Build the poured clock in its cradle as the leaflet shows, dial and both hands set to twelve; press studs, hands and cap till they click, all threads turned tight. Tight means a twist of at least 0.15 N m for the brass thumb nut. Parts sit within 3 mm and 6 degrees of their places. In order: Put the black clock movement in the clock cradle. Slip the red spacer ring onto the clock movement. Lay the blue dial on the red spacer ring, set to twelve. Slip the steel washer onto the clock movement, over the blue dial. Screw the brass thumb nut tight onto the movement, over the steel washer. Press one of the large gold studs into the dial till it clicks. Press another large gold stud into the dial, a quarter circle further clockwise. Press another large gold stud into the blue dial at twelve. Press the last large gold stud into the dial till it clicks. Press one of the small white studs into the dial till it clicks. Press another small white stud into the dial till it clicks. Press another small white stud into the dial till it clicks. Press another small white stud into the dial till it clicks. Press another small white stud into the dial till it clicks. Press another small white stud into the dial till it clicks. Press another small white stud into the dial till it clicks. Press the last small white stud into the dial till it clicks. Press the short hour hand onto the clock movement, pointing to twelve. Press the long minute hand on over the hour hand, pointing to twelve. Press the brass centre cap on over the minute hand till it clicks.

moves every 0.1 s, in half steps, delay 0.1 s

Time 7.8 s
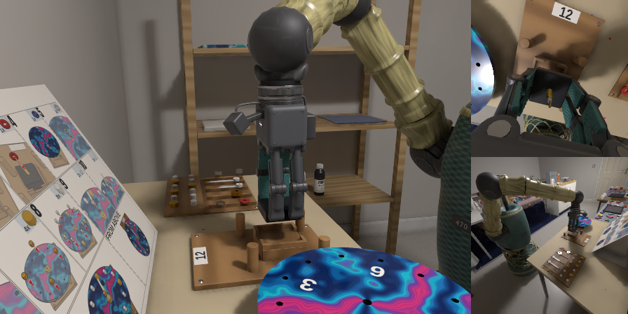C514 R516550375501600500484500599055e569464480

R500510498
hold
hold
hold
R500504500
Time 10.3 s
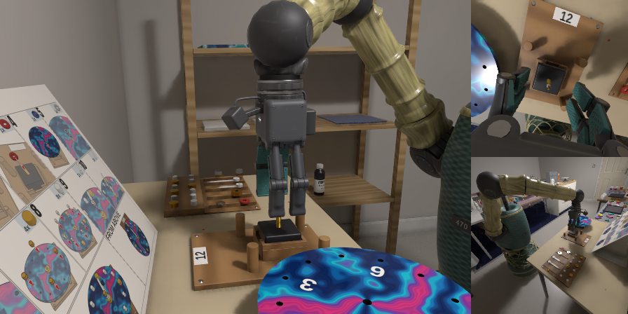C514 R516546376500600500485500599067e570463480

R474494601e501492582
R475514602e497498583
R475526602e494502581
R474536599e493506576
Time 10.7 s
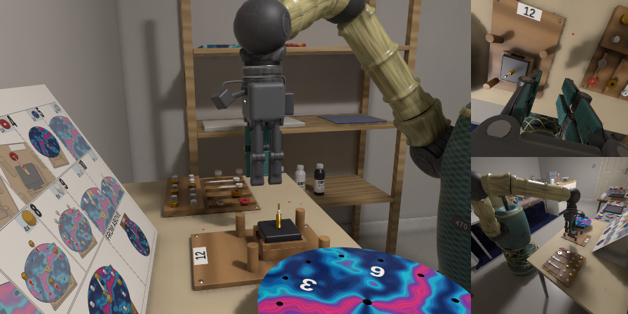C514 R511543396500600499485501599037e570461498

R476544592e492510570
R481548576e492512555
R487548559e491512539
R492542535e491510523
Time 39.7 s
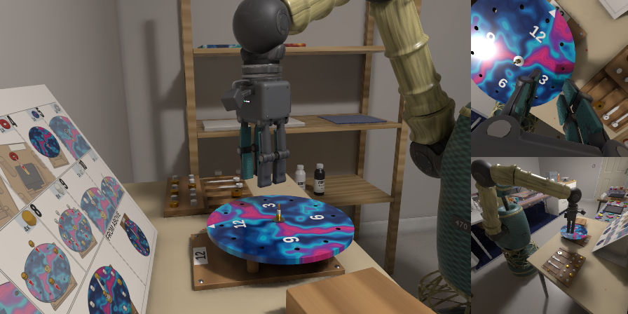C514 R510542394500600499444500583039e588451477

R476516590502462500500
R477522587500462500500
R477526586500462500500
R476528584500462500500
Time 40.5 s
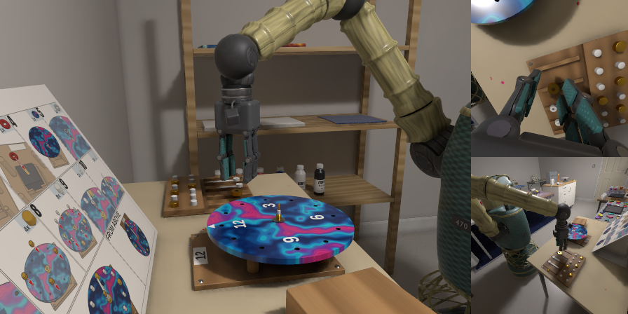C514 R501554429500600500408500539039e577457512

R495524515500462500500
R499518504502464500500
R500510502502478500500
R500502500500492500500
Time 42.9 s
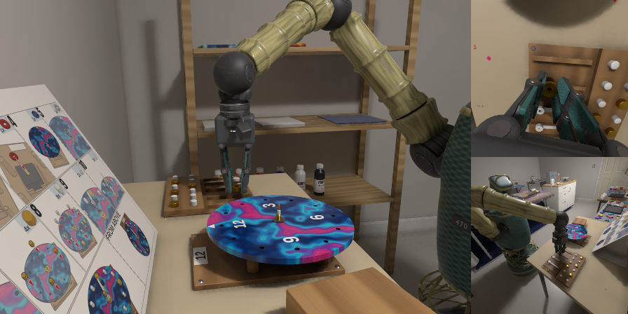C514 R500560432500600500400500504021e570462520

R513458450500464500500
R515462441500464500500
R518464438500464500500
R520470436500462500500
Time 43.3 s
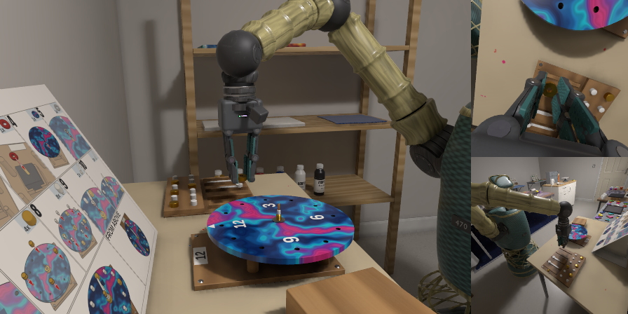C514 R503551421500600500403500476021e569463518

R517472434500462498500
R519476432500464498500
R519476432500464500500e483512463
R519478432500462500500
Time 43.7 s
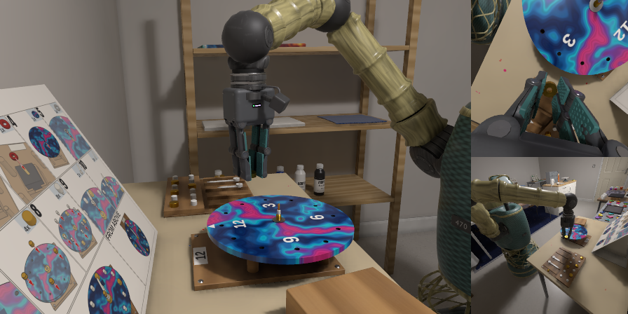C514 R507545407500600501413500450021e566464510

R519482432498464500500
R520484429498464500500
R520486429500464500500
R519492432500462498500
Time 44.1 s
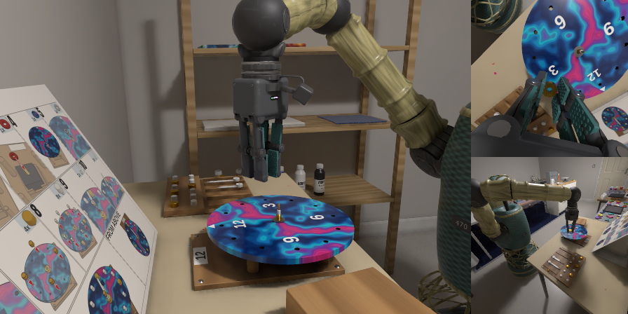C514 R511541392500600500430500428021e563467500

R517496434500462498500
R515502443498464500500
R513506452498464500500e481520472
R510512465500464500500e477524481
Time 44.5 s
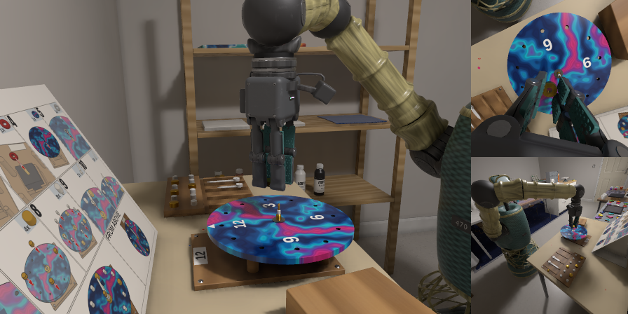C514 R515540378500600500453500412021e560470490

R507518478500464500500
R506516488500464500500
R501510496498466500500
R500506498498478500500
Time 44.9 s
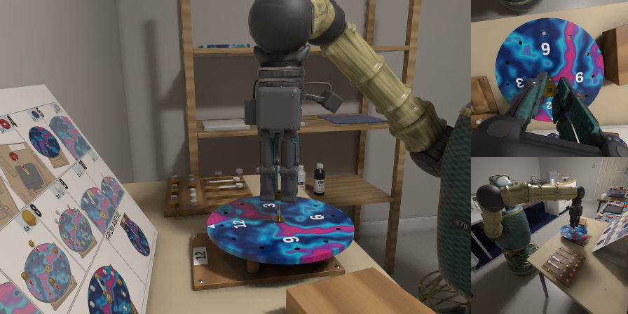C514 R516543374500600501478500402021e556474487

hold
hold
hold
R500504502
R499510502
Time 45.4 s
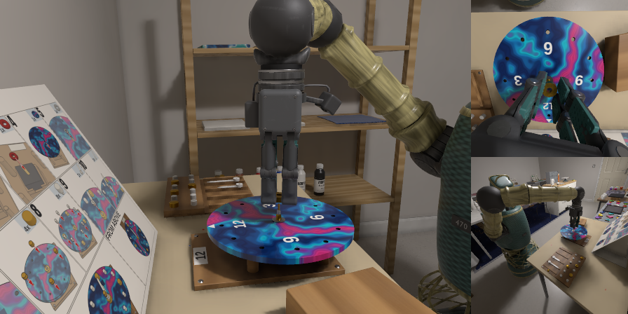C514 R516544374499600500485500401021e555476487

R499518502
R500524502
R500524500
R500520500
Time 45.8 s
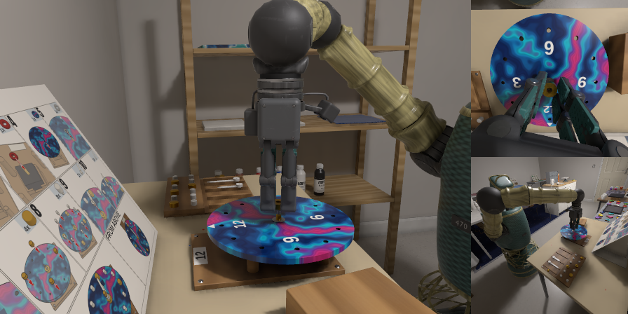C514 R516548374500600500485500401021e554476488

R502516500
R502510500
R500506500
hold
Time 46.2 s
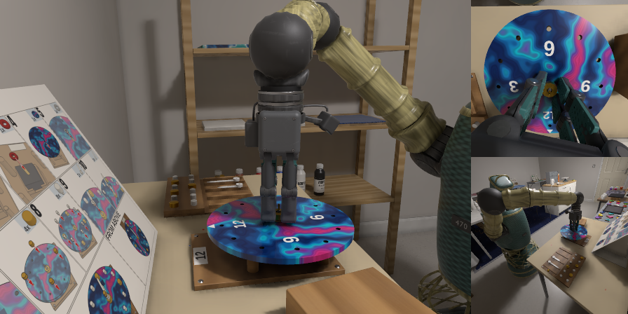C514 R516551375499600500485500401021e553477488

hold
R500504500500546500500e514486491
R500504500500592500500
R500504500502610500500
R500504500502612500500e550458468
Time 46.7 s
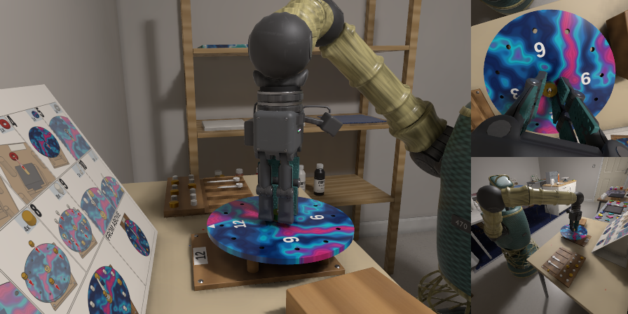C514 R516551375500600499454499411021e557474486

R500504500502614501500
R500504500500612502500
R500504500500612502500e556462460
R498504500502612501500
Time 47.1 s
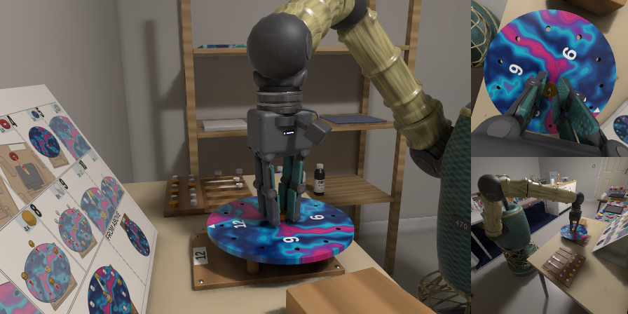C514 R516551374500600500403500475021e568465479

R498504500502612501500
R500504500502612501500
R500504500502612501500e561476447
R498504500502612501500
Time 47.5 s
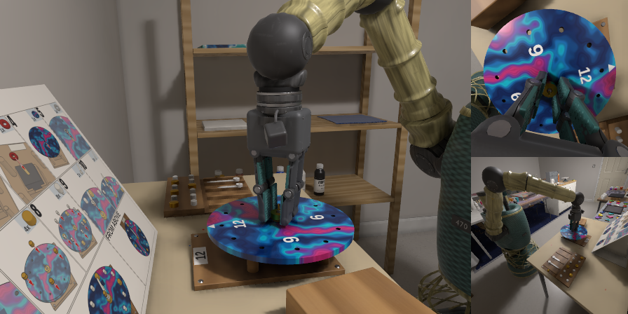C514 R516551374500600500416501555021e581458468

R499504502500612502500
R499504502502610501500
R498504500502604501500
R500502500502598501500e536498463
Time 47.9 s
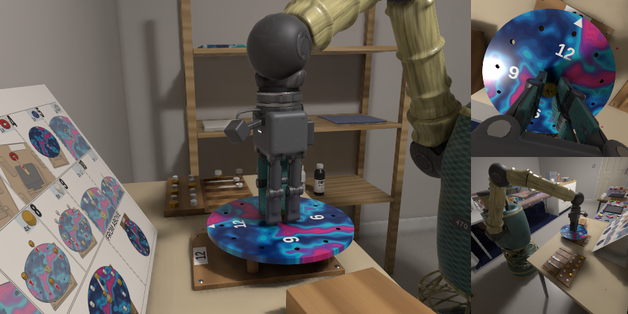C514 R516551375501600499483501599021e594454456

R500502500503594503500e510500489
R498502500500592502500e500500500
R498502500500592502500e500500498
R500502500500594502500e501500498
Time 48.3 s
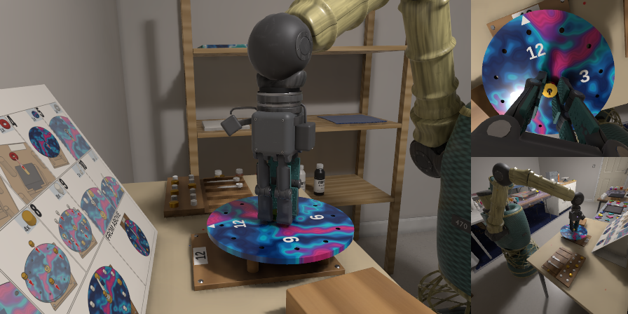C514 R516551374500600500552500586021e599454452

R500502500500594502500e501500498
R500502500500592500500e500502500
R500502500500592500500e498502500
R500502500500576502500e503500497
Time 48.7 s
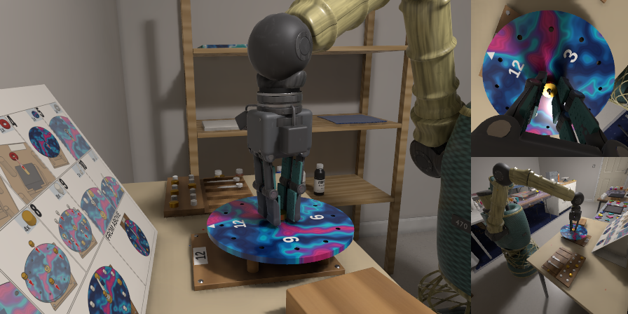C514 R516551374500600500595500532021e599454451

R500502500500540502500
hold
hold
R498502500500498500510
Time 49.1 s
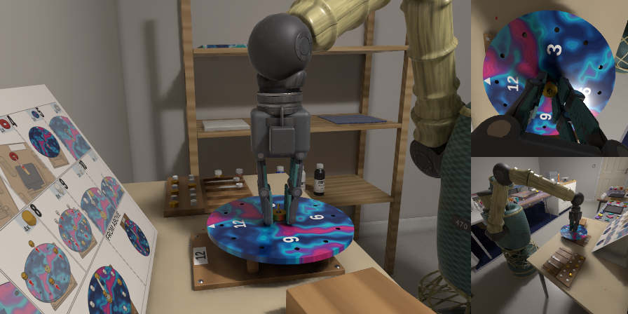C514 R516551374500600500600500498021e599454451

R498502500500498500508
hold
hold
R502498500
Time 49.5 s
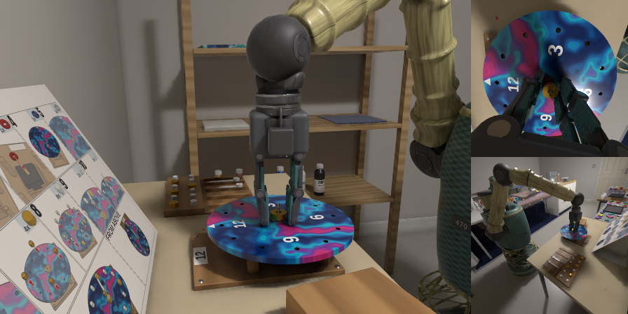C514 R516552375500600500600500498029e599454451

R501496498500486500500e475500526
R503494497500466500500e457502545
R500496500500436500500
R501498498500408498500e443510554
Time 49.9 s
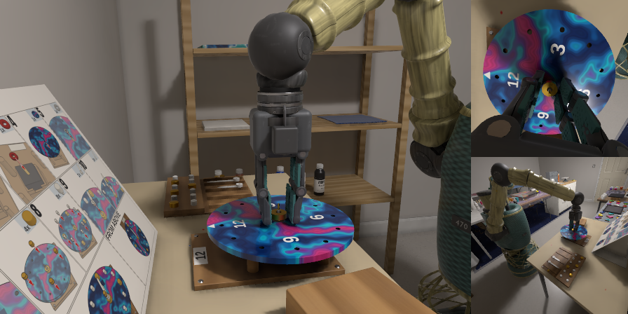C514 R516551374500600500599500510029e595454456

R500498498500394498500
R498500500500392498500e434520559
R502500500500398498500
R500500500500406498500
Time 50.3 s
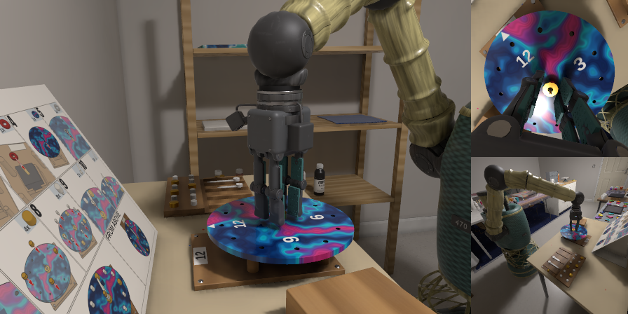C514 R516551374500600500566500575029e582457467

R500500500500406498500
R501500498500400500500
R500500498500392500500
R500500500500392498500
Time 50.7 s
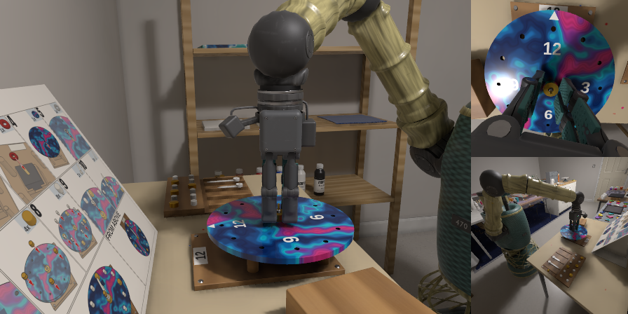C514 R516551374500600500499500600029e571462476

R500500500500392498500e445540537
R500500500500392498500
R502500500500392498500e450544530
R502500500500392498500
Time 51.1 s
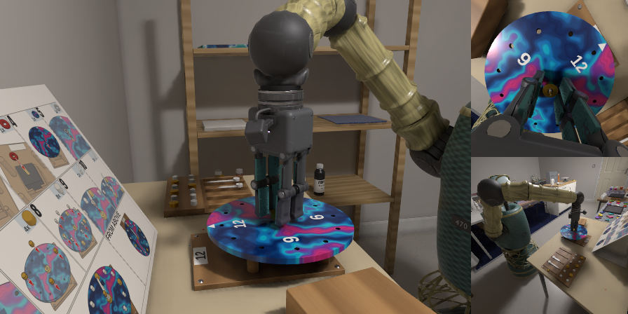C514 R516551374500600500427500568029e560471483

R500500500500392500500e454546523
R500500498500392500500
R500500498500392498500e460546515
R502500500500392498500
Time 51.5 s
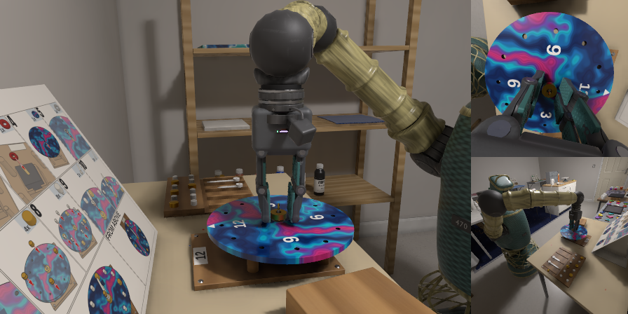C514 R516551374500600500400500493029e550480488

R500502500500392500500e464546513
R502500500500392500500
R500500500500392500500e467546508
R500500500500392500500
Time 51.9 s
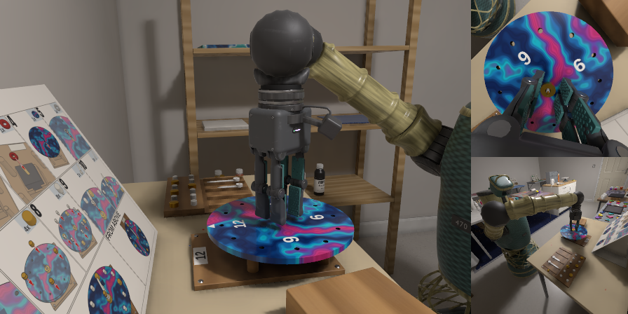C514 R516551374500600500436500423029e543489491

R500502500501392498500e474542502
R501500498501392498500
R500500498500416500500e480534501
R500500500500458500500
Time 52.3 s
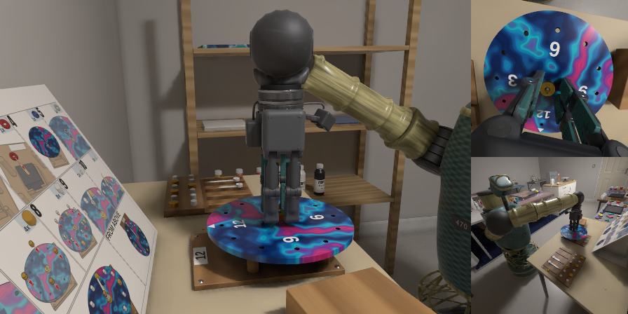C514 R516551374500600500512500401029e537498492

hold
hold
hold
R500500502
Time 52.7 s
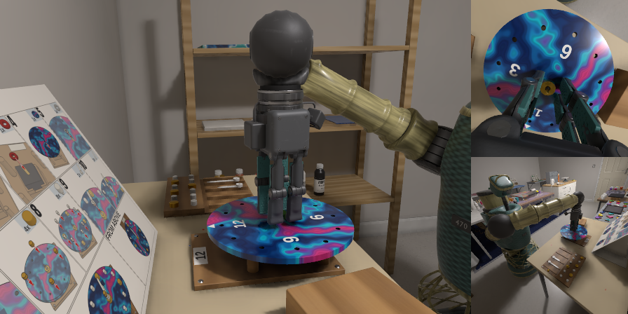C514 R516551374500600500530500405029e536501492

R501502504500500500487
hold
hold
hold
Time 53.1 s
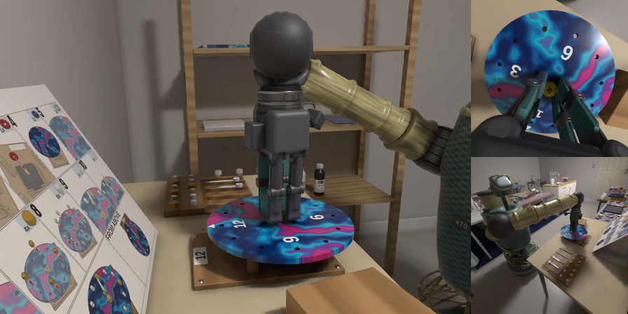C514 R516551375500600500530500405021e536501493

R500500500500504500500
R500502500500518500500
R500506500500536500500
R500506500500566502500e512480499
R500506500500594502500
